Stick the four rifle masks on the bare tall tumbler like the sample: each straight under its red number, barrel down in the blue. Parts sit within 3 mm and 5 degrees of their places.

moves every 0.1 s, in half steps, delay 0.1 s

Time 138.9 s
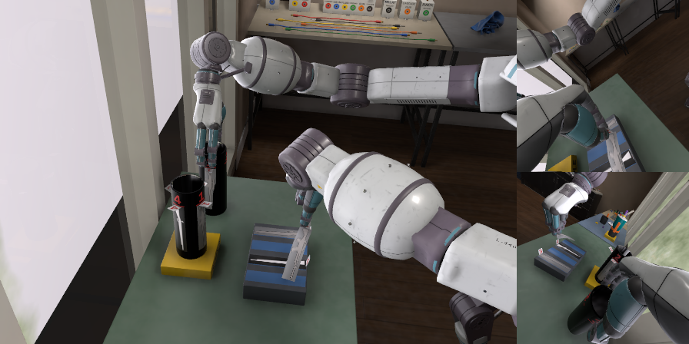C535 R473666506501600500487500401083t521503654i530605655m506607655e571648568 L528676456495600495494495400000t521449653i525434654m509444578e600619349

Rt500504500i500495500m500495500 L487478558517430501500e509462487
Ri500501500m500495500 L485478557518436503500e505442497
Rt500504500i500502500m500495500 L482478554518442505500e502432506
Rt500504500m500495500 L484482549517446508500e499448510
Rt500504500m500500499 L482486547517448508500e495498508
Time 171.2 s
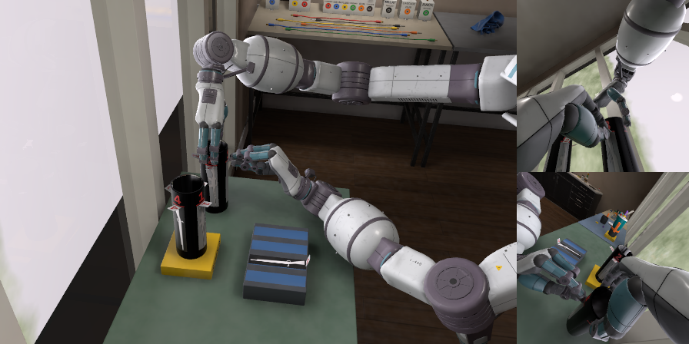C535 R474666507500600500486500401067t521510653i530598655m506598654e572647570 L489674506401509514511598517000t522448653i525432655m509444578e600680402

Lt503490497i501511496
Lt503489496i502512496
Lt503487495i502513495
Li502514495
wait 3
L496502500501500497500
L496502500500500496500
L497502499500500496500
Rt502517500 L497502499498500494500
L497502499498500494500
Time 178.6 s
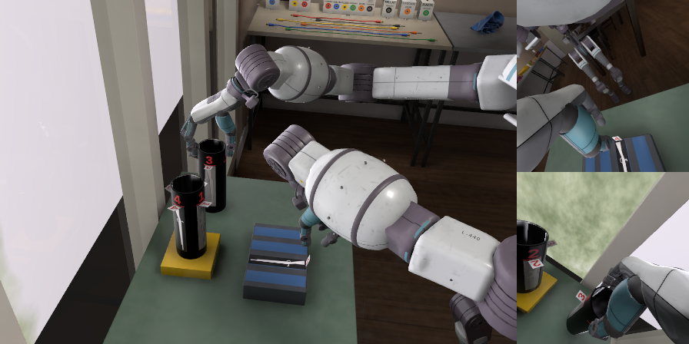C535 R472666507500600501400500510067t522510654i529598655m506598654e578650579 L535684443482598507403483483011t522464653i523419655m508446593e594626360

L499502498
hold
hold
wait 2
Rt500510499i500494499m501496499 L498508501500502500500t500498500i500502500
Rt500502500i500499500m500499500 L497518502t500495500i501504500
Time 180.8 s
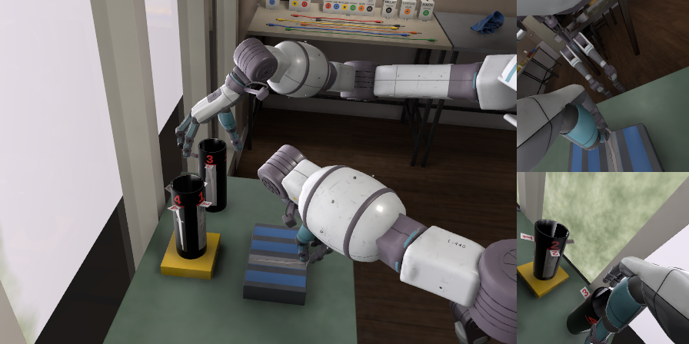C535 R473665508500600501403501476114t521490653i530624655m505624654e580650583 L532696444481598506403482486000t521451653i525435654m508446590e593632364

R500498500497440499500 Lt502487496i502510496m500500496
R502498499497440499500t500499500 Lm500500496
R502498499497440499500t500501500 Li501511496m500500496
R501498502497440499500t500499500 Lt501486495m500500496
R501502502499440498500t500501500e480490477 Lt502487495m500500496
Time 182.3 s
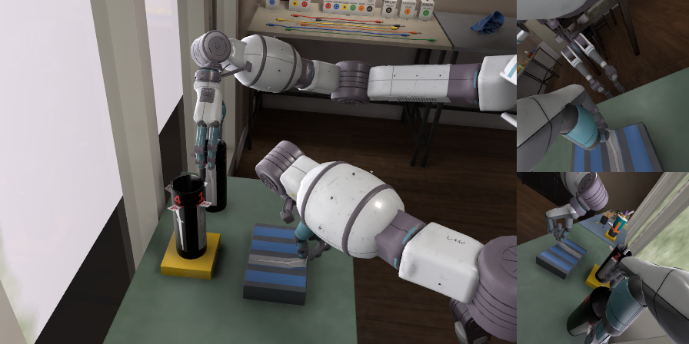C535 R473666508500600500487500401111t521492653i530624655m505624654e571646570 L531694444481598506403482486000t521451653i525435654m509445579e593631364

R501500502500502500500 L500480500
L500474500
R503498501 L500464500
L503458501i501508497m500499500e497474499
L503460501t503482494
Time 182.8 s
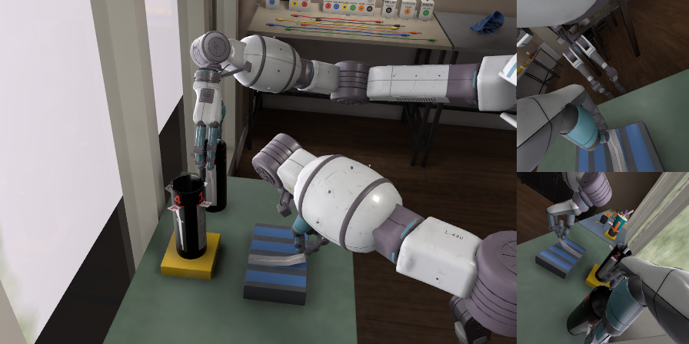C535 R473666509501600500486500401111t521492653i530624655m505624654e571646570 L530688444482598506402483486000t520452653i525437654m509445579e592629365

L500476500t504484495
L497490499
Li502510496
hold
hold
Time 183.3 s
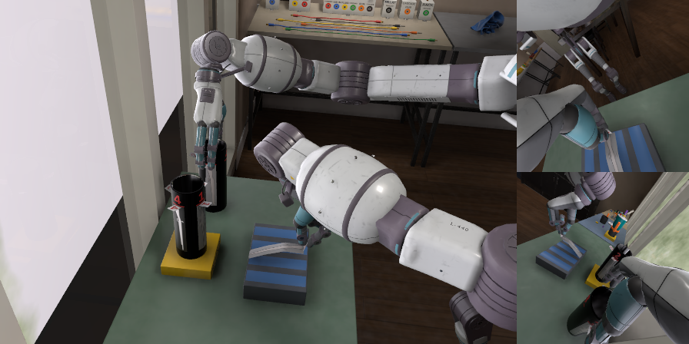C535 R473666508501600500486500401111t521492653i530624655m505624654e571646570 L530684444481598506403482486000t520450653i525435654m508444579e592625365

hold
hold
Rt500502500i500499500m500498500 L500500504500492500500
Rt500505500i500496500m500494500 L501498509501482497500
Ri500496500 L502494515501466497500
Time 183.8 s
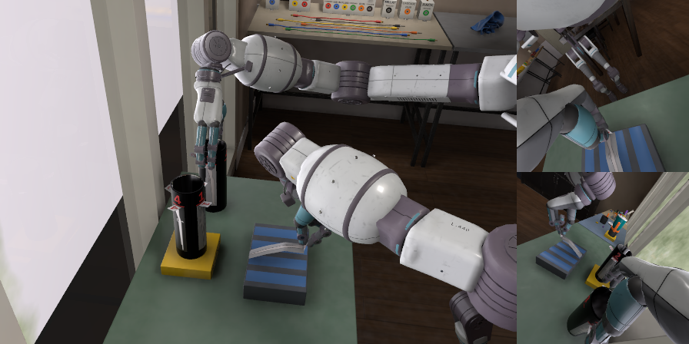C535 R473666508500600500486500401109t521493653i530623655m505623654e571646570 L530684444481598505403482482000t520450653i526435654m508444579e592626365

Rt500504500i500496500m500494500 L504492521500452496500e505502490
Rt500504500i500496500m500495500 L507490526501440494500e506504484
Rt500504500i500496500m500495500 L506488532503432493500e511504476
Rt500504500i500496500m500495500 L504488536506426494500e512508474
Rt500504500i500496500m500495501 L502486537507426493500e514504470
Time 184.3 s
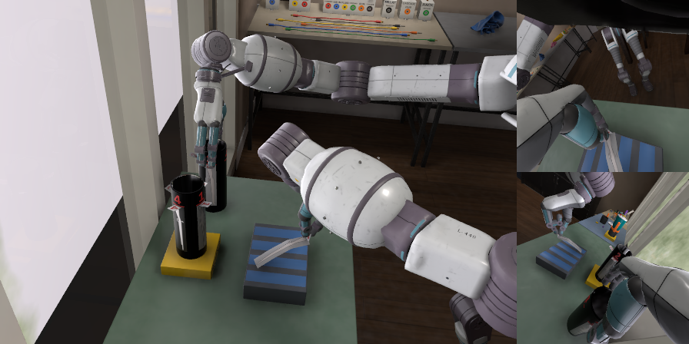C535 R473666508500600500486500401094t522501653i530616655m506614654e571646570 L532681451485599497423486438000t520450653i526435654m508444579e593627362

Rt500504500i500496500m500495500 L501484539507428493500e517502468
Rt500504500i500496500m500495500 L500484540508428495500t505486495i501510496e516498469
Rt500504500i500496500m500495500 L498482544511428495500e516496469
Rt500504500i500496500m500495500 L496482545513428494500e517492468
Rt500504500i500496500m500495500 L492480548516426495500e515488471
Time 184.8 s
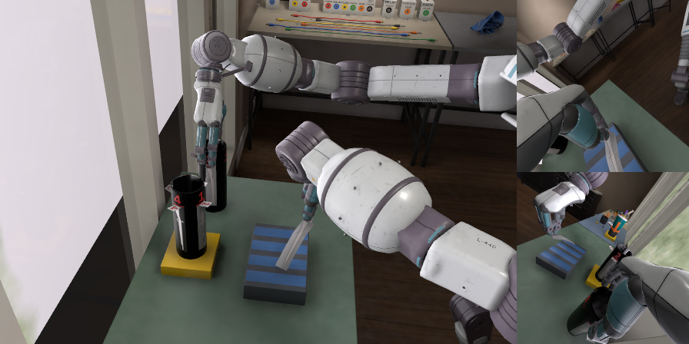C535 R473666508501600500486500401080t522507653i529609655m506605655e571646570 L531677463495600496483496401000t521450653i525435654m508444579e597625354

Rt500504500i500496500m500495500 L487478551518426498500e513482475
Rt500504500i500496500m500495500 L486478552519430500500e512476478
Rt500499500i500496500m500495500 L484478553520432501500
Ri500496500m500495500 L481480552520434506500e503480493
Ri500496500m500501500 L481482552521438508500e500522500
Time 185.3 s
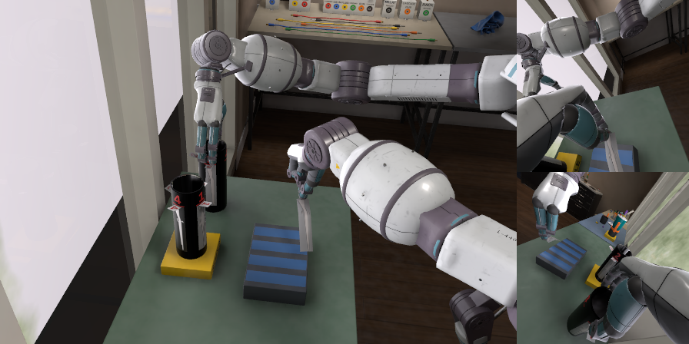C535 R473666508500600500486500401073t522509653i529604655m506599655e571646570 L528671475496600508540509409000t521450653i525435654m508444579e599620351

Ri500495500m500501500 L480484551524442511500e498568511
L475486547523442514500e496578519
Ri501495500 L471490544525444517500
Ri501495500 L469492544527446523500t506485495i502509497
Rt500504500i500498500m500499500 L468496539527446528500
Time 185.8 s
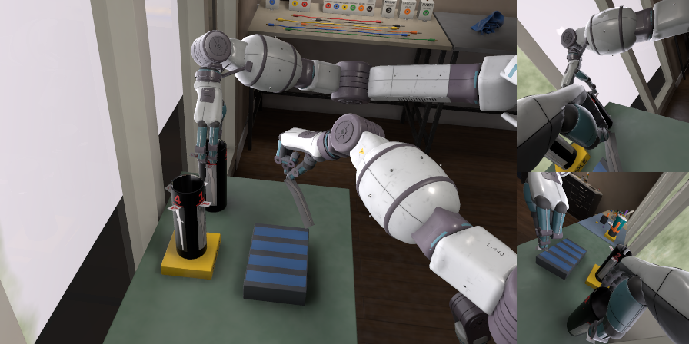C535 R473666508500600500487500401071t522507653i530598655m506600655e571646570 L521668488478595522577530444000t521450653i525435654m508444579e598632354

Rt500510500i500496499m500497499 L467500533527448535500e503610553
Rt501516500i499492499m500495499 L467506526526450540500e504600554
Rt501516500i500490499m500495499 L468512516525456546500e509592551
Rt501516499i500488498m500494499 L469520508524460549500e518602555
L471526499522464553500e530610554
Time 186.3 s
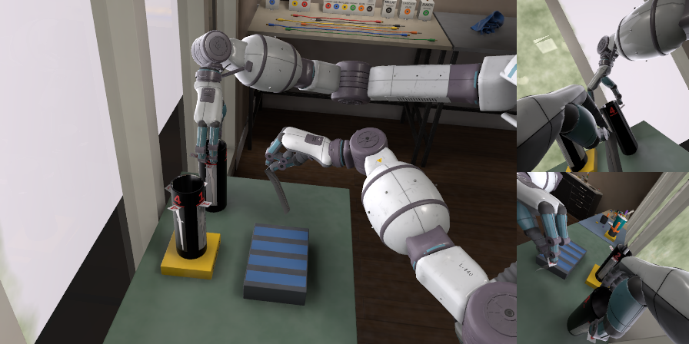C535 R473666509500600500486500401067t522510654i530598655m505598654e571646570 L510668495440576526576564490000t521450653i526435654m508444579e598657367

L473532491521466555500e536610556
Ri499489499 L475536487518470557500e536596553
R500502500 L480538484514474555500e532578551
L484532486510480548500e524556544
L490524488507486536500e512536533
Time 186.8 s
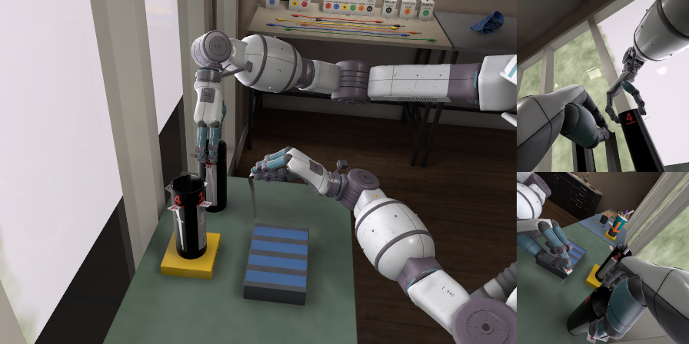C535 R473666508500600500487500401067t522510653i530597655m505598654e571646570 L502674491408537515539590518000t521450653i526435654m508444579e606681379

L493514493505492523500e505518523
L498508497502496511500
R500504500
hold
hold
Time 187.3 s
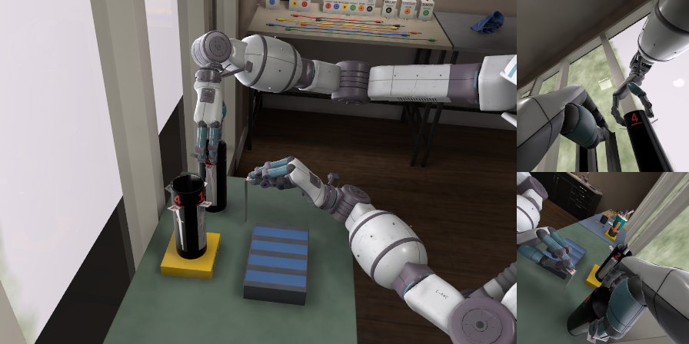C535 R473666508500600500486500401067t522510653i530597655m505598654e571646570 L501676490403523511525594522000t521450653i526435654m508444579e608686384

hold
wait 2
L497498507501498502500
L494498516t507486495i501510496
L492498531502496506500
L488496544504494509500
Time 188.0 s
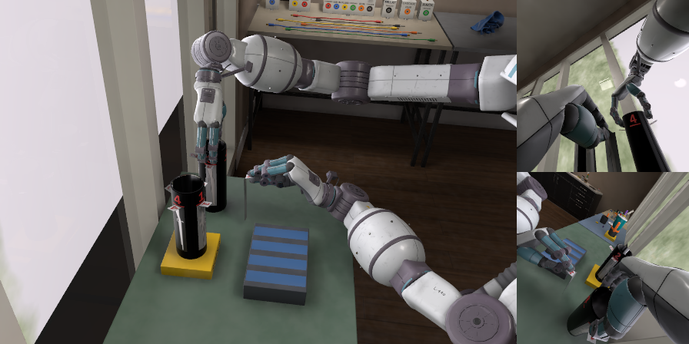C535 R473666508500600500486500401067t521510653i530597655m505598654e571646570 L500676492403522510524594523000t522450653i526435654m508444579e607687386

R498506501 L485496555506494513500e485500576
L480494558506492513500e484494582
R501506502 L477496550505494511500
R501508502 L475498539503496508500
L476500522502498506500
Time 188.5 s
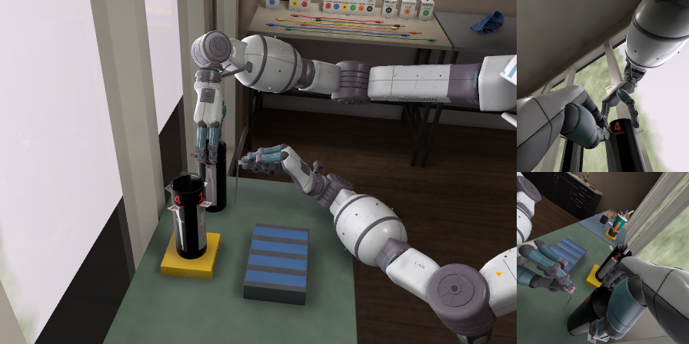C535 R473666508500600500487500401067t521510653i530597655m505598654e571646570 L496674505401511505512595529000t522450653i526435654m508444579e604687405

L479498511500498504500
L482500502
L489500502
L496502500
L497502499
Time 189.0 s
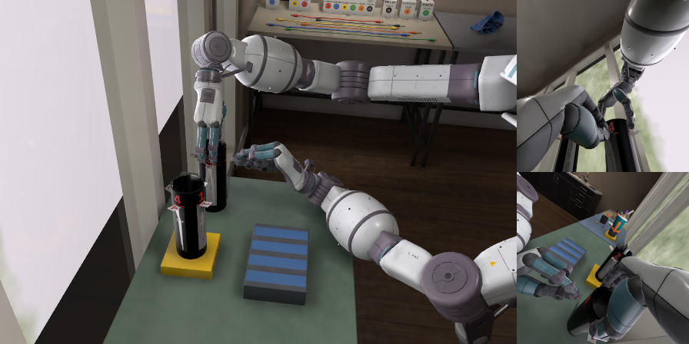C535 R473666508500600500487500401067t521510653i530597655m505598654e571646570 L491674507400508504509595529000t522450653i526435654m508444579e603685412

hold
hold
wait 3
L497500499500504500500
L494500499499506498500
L492500498499506498500
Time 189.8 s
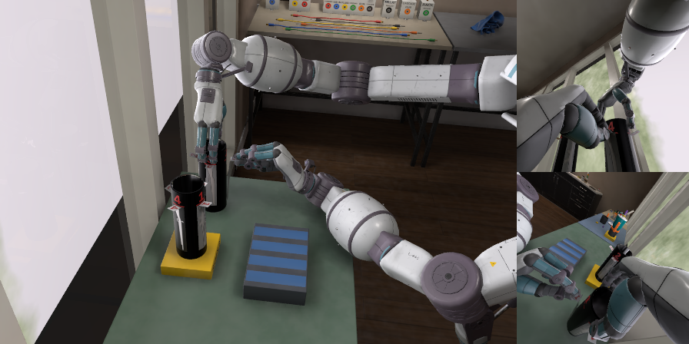C535 R473666508500600500487500401067t521510653i530597655m505598654e571646570 L491674507401508506510595529000t522450653i526435654m508444579e603685411

L491500501499506498500
L491500501
L492500503
L492500503499500498500
L491500501
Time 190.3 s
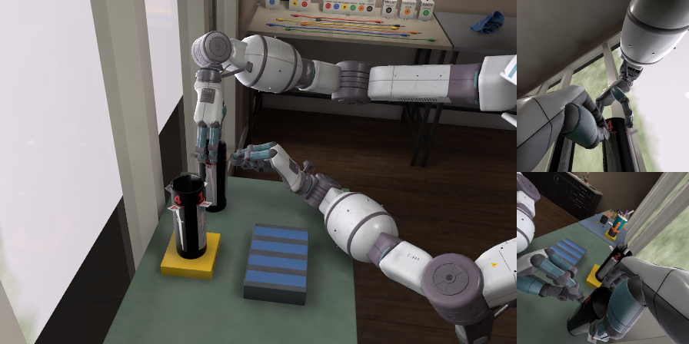C535 R473666508500600500487500401067t521510653i530597655m505598654e571646570 L489674507401510509512595528000t522450653i526435654m508444579e602684410

L493500500
L496500500
L496500500
L494500502499500498500
hold
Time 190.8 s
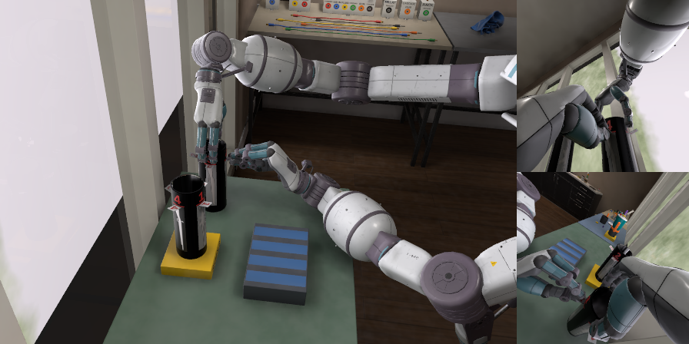C535 R473666508500600500486500401067t521510653i530597655m505598654e571646570 L488674507401511509513595527000t522450653i526435654m508444579e602684410

L496502500
hold
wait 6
Le496492500
L496500500501500497500
Rt503516500 L496500500500500496500
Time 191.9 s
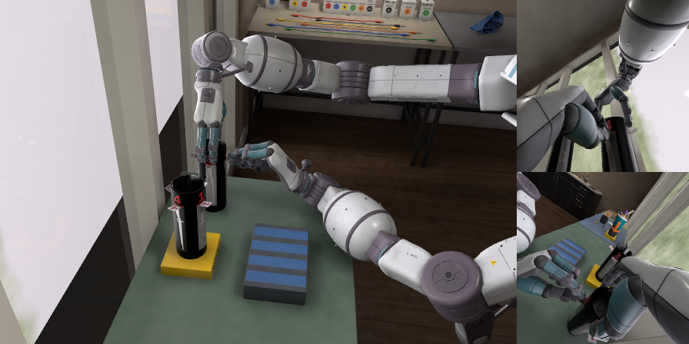C535 R473666508500600500486500401067t521510653i530597655m505598654e571646570 L488674507401511509513595527000t522450653i526435654m508444579e601683410

L497500499498500494500
L497500499498500494500
L497500499500500493500
hold
L497500499500500496500
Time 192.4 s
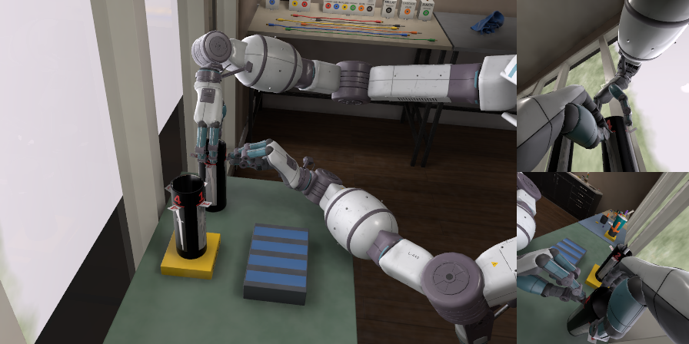C535 R473666508500600500487500401067t521510653i530597655m505598654e571646570 L488673507402516509518595527000t522450653i526435654m508444579e601683409

L497500499498500494500
L498500501498500494500
L498500501500500496500
L497500499500500496500
hold
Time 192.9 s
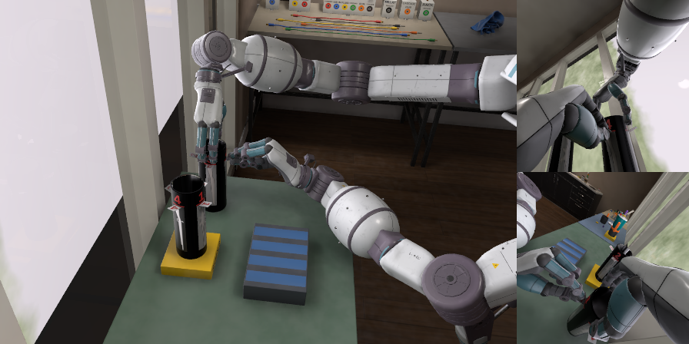C535 R473666508500600500487500401067t521510653i530597655m505597654e571646570 L488673507402520509522594526000t522450653i526435654m508444579e601683408

hold
L498502501
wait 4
Rt501508500i500495500m500498500 Lt503493497i500505498
R500506500t500501500i500499500m500499500 Lt500501500i500501500
R500504500t500499500i500501500m500501500 Li500499500
hold
R498502501t500499500i500501500m500501500 Lt500501500i500499500
R500498500i500501500m500501500 Lt501501500
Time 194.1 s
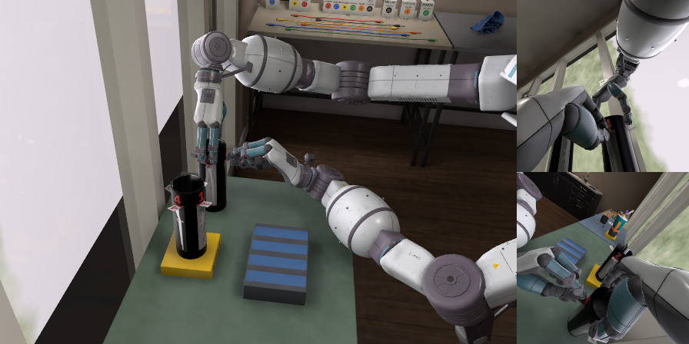C535 R473666508500600500487500401070t521508653i530598655m505599654e572646570 L488673507403521509523594526000t521451653i525433655m508444579e601683408

Rt500495500i500505500m500506500 Lt501506500i500495500m500500501
Rt500493500i500513500m500513500 Lt500509500i498490499m500501506
Rt500491500i500515500m501514500 L504500500t500512500i498485499m500502509
Rt500490500i500514500m501513500 L509500499t499513500i497486500m500501509
R500492500t501490500i500511500m501511500 L515500498t500511501i499490501m500499505
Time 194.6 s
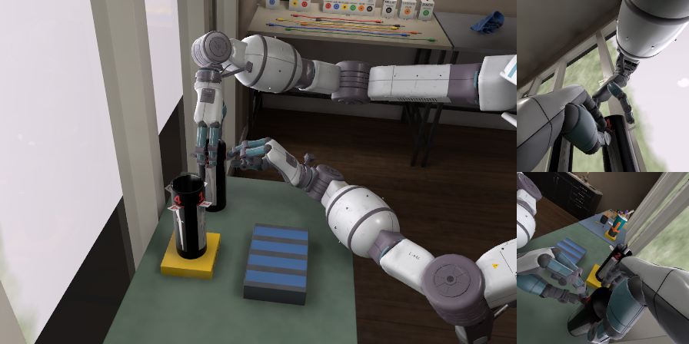C535 R473666508500600500486500401089t521501653i530610655m505610654e572646570 L488674507403521509523594526005t522459653i524423654m509445584e602683408

R500484500t501491499i500509500m500510500 L521500496i499495501m500500503
R500468500t500495499 L533502488m500500503
R500456500t500499500i500503500 L541504479500498500500e511512465
R499442498t500501500 L547508463499498498500m500500503e514514451
R499436498t500503501 L551508450497498499500e519518440
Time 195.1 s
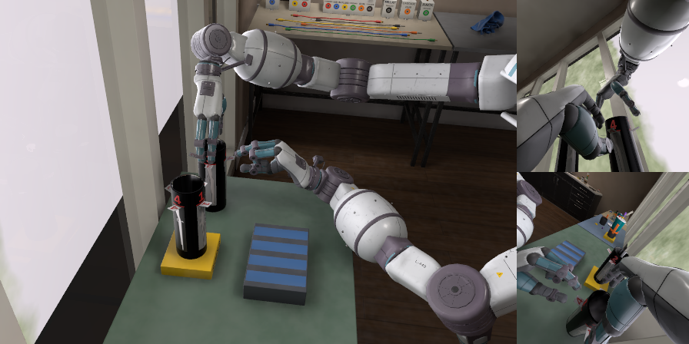C535 R473660509500600500487500401114t521489653i530624655m506623654e570644569 L495674505403522508523594526021t521471654i523413655m509446591e604686403

R500438500 L552510448497496499500e525518439
R500446500t500501500 L548510453497496499500e522514445
R500462500 L535508466497498499500
R498480501 L521508477
R498490501 L508502490
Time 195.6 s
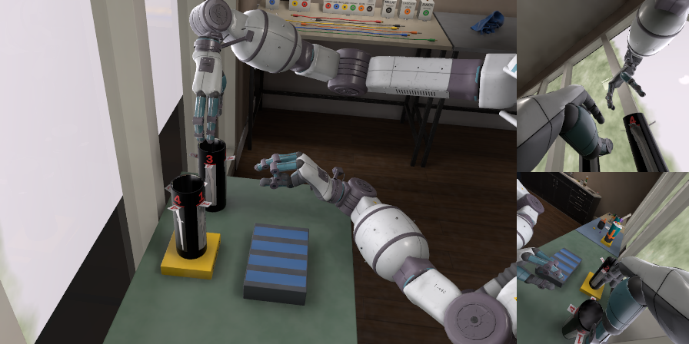C535 R473645508500600500487500401111t522492653i530624655m506624654e568636567 L508676492403523506523594524021t521471654i523413655m509446593e610690387

L502500496
L500500500
hold
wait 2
R508500505
R518496513
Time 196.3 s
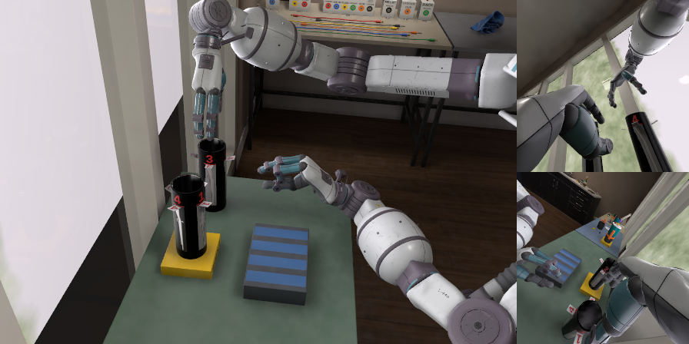C535 R473644508500600500487500401111t521492653i530624655m506624654e568636567 L508677492403523505523594524021t521471654i523413655m509446593e610690387

R533492526e524504541
R547486536
R556486543
R554488539
R540490529
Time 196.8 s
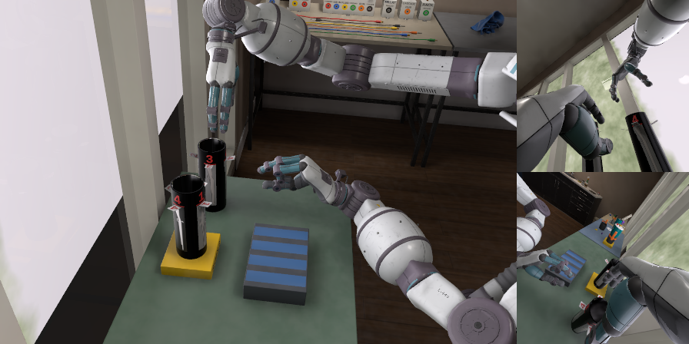C535 R482642515500600500486500401111t521492653i530624655m506624654e574638578 L508676492403523505523594524021t521471654i523413655m509446593e610690387

R525494517
R512498507
hold
R500500500
hold
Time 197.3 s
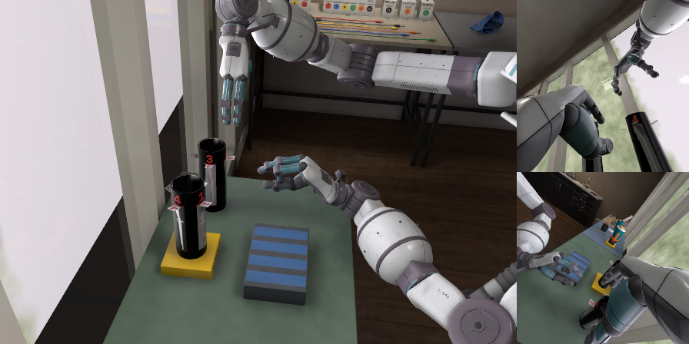C535 R489641520500600500487500401111t521492653i530624655m506624654e578639584 L508677492403523505523594524021t521471654i523413655m509446593e610690387

hold
hold
hold
hold
hold
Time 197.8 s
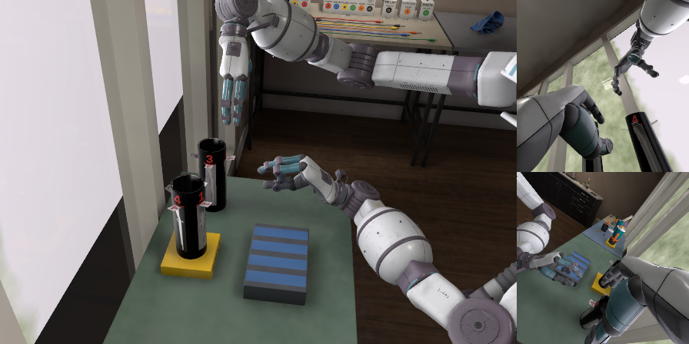C535 R489641520501600500487500401111t521492653i530624655m506624654e578639584 L508677492403523505523594524021t521471654i523413655m509446593e610690387

hold
hold
hold
hold
hold
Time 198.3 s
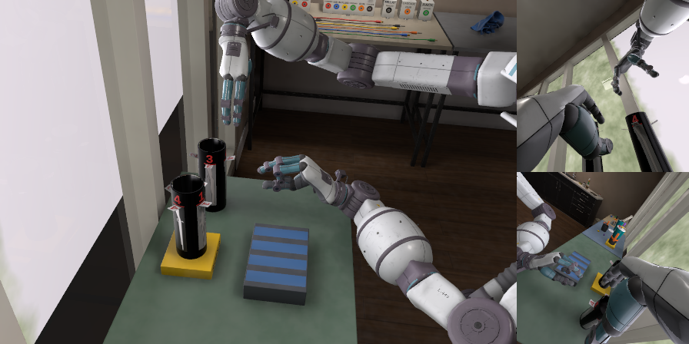C535 R489641520501600500487500401111t521492653i530624655m506624654e578639584 L508677492403523505523594524021t521471654i523413655m509446593e610690387

done
